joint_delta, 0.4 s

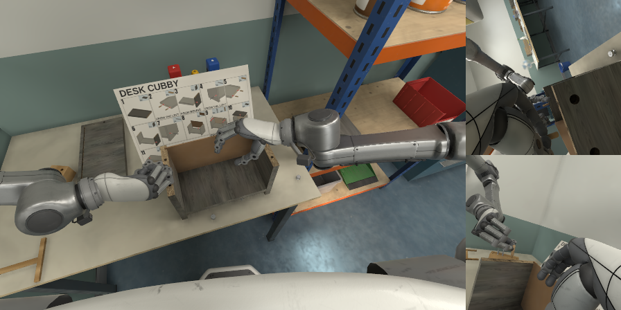R joints 49 64 -84 125 -16 -1 95, 443 -25 1010, -8 58 -81, 47 74 49, 46, tips 14 20 134, 25 82 135, 6 82 135, -12 83 131. L joints 59 83 -104 132 -102 -25 85, 418 142 1024, 85 -40 -33, 41 91 -4, 0, tips 18 -43 123, 19 -60 123, 7 -48 70, -11 -46 62. Torso joints 796. Base. Head -5 56. Camera 125 -6 1482, 56 -5 -83, -9 -100 0

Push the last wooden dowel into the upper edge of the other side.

R500500500500500500500501t500499500 L519505504510555565491501t499495498i501504498m500500500r500500500 B500500500
